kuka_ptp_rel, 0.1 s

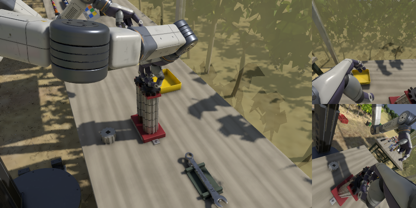R joints 87 47 -102 78 129 -73 -90, 543 -227 218, 1 0 -100, -35 94 0, 5, tips 19 33 106, 19 60 108, 6 45 63, -10 43 56, -22 42 51. L joints 34 16 -30 115 21 -87 68, 574 40 292, 15 -56 -82, -97 -26 0, 72, tips 15 -3 124, 24 -90 125, 6 -90 125, -10 -40 66, -21 -39 60. Torso joints 763. Base. Camera 274 -877 677, 32 73 -61, 92 -40 1

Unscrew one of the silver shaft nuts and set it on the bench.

R: PTP_REL {A1 -0.45, A2 -3.62, A3 0.21, A4 -3.75, A5 -1.78, A6 -6.82, A7 -9.44}
R: GRIP(0.0)
L: PTP_REL {A1 -0.17, A2 0.03, A3 -0.06, A4 -0.01, A5 -0.10, A6 0.19, A7 0.00}
SET_torso({t1 1.5})
